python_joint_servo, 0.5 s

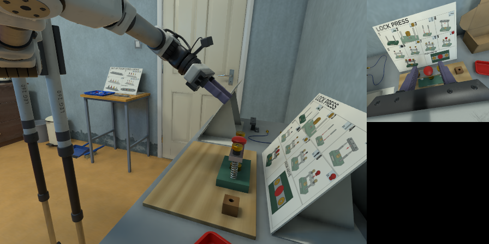R joints 23 107 -93 122 48 -82 -82, 738 280 261, 80 13 -58, 16 -99 0, 51. Torso joints 648. Base. Camera 901 -260 352, -46 84 -29, 87 49 4
arm.servo_j([0.409, 1.875, -1.618, 2.137, 0.844, -1.432, -1.426])
arm.gripper.move(0.051)
torso.move(0.648)
base.move(0.000, 0.000, 0.000)

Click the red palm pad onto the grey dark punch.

finish()
